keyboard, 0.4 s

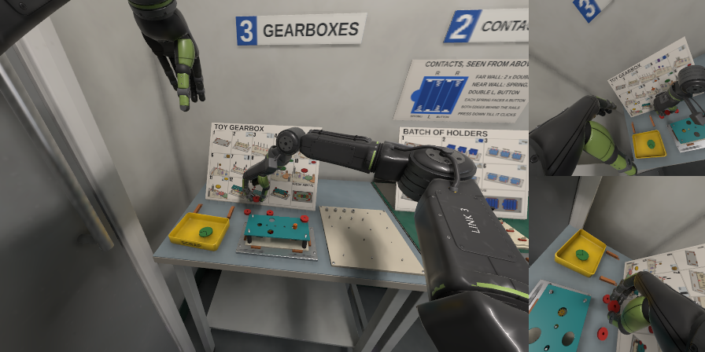R -25 365 500, 3 100 -1, -92 3 39, 16, tips 15 31 124, 24 62 125, 6 63 125, -10 43 56, -22 42 51. L -140 54 397, 1 100 -1, 10 -1 -100, 96, tips 15 12 123, 21 -106 124, 4 -106 125, -13 -107 121, -28 -104 102. Base. Camera 445, 0 50 87, 100 0 0

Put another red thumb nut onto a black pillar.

R> a6 r8 s30 k1 q39 x15
